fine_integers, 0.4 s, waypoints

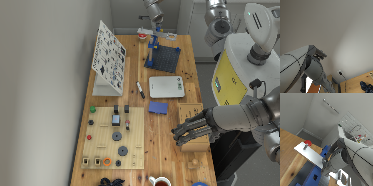R 283 -654 238, -2 1 -100, -38 -93 0, 6, tips 17 36 122, 18 67 124, 7 48 69, -11 46 61. L 384 287 659, 49 3 -87, -87 -1 -49, 104, tips 9 10 133, 25 -112 135, 6 -113 135, -11 -113 131. Base. Camera 571 541 1229, -9 -58 -81, -99 16 0
28322,-65447,23780,-30790,5999,325,559,1727,3587,12195,1831,6708,12394,701,4824,6901,-1073,4592,6108,38401,28695,65891,-19431,19029,-4732,10370,876,995,13308,2488,-11245,13485,649,-11259,13530,-1132,-11319,13131,0,0,0

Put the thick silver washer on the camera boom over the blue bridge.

28109,-65343,22846,-30787,5995,336,0,1722,4074,12035,1919,6173,12104,700,4820,6834,-1073,4674,6059,38431,28692,65881,-19436,19031,-4738,10370,876,995,13308,2488,-11245,13485,649,-11259,13531,-1132,-11319,13131,2,1,-1
